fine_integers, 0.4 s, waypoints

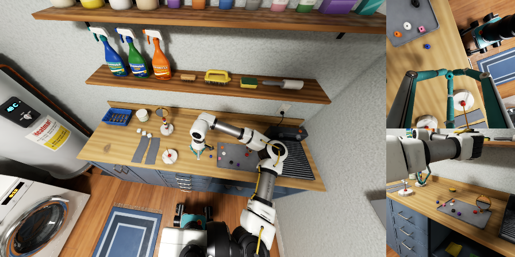R 465 -4 161, -1 -1 -100, -57 82 0, 16, tips 0 -15 198, 10 6 198, -14 7 199. Camera 109 -1 965, 58 5 -82, 7 -100 0
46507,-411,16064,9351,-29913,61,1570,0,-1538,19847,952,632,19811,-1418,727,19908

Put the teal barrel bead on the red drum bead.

49171,16373,20639,10193,-29662,8,73,0,-564,19559,-78,82,19418,-27,-280,19310
